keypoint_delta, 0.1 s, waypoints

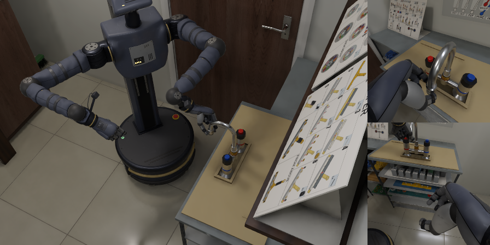R -381 1414 1121, 30 87 39, 79 0 -61, 20, tips 15 22 124, 15 72 125, 6 43 74, -10 41 66, -21 39 59. L 24 1390 1078, 23 82 -53, -91 -1 -41, 9, tips 14 -29 124, 16 -63 125, 6 -44 65, -10 -41 58, -21 -40 53. Base. Camera 1556, -5 77 63, 100 7 0

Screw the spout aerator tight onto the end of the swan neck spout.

R500500500496500502504500497t500499500i500499500m500500500r500500500l499500500 L480500487550501525525500528t503486496i502513496m500499498r500500500l500500499 B500500500
